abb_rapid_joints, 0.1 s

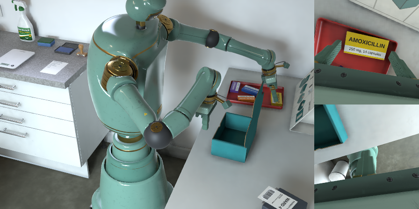R joints 80 45 -64 123 138 -138 133, 406 -185 213, 0 -1 -100, -10 -100 1, 0. L joints 64 47 -60 66 81 -77 46, 628 417 48, 34 5 -94, 13 -99 -1, 110. Torso joints 303. Base. Camera 666 -1429 1153, -29 78 -55, 94 33 -2
T_ROB_R: MoveAbsJ [79.6,44.5,-63.9,123.2,137.8,-138.2,133.0], vmax, fine, tool0;
T_ROB_R: g_MoveTo 0.0;
T_ROB_L: MoveAbsJ [64.4,46.8,-60.2,66.3,81.1,-77.5,46.4], vmax, fine, tool0;
T_ROB_L: g_MoveTo 109.6;
Set_torso [303.3];
Set_base [0.0,0.0,0.0];

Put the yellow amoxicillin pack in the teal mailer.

T_ROB_R: MoveAbsJ [79.5,44.5,-63.8,123.2,137.8,-138.2,132.9], vmax, fine, tool0;
T_ROB_L: MoveAbsJ [63.5,44.7,-60.3,62.5,79.3,-74.3,44.0], vmax, fine, tool0;
